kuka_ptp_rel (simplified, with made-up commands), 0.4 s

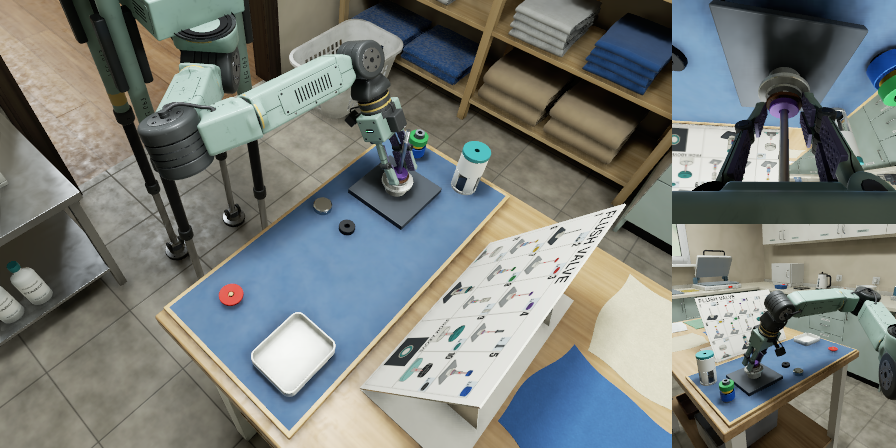R joints 42 105 -74 131 -98 84 -104, 650 184 87, 48 13 -87, -27 96 0, 43. Torso joints 617. Base. Camera 1074 -384 804, -44 41 -80, 64 77 5

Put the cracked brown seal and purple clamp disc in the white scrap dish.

PTP_REL {A1 0.23, A2 0.79, A3 1.60, A4 -0.26, A5 0.97, A6 0.46, A7 -0.28}
GRIP(33.1)
